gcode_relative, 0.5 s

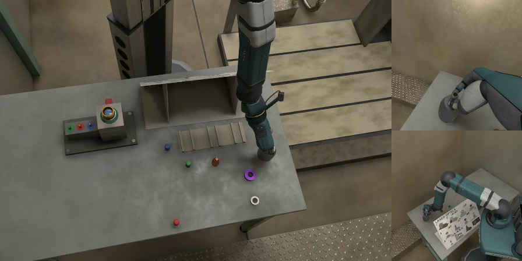R 639 -146 119, 31 29 -91, 69 -73 0, 4, tips 15 34 123, 16 60 124, 7 45 63. Base. Camera 647 -678 1296, -18 32 -93, 75 65 8

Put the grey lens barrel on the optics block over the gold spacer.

G91 G1 X-74.5 Y-107.4 Z41.0 A-0.1 B0.0 C-12.6 S0.0
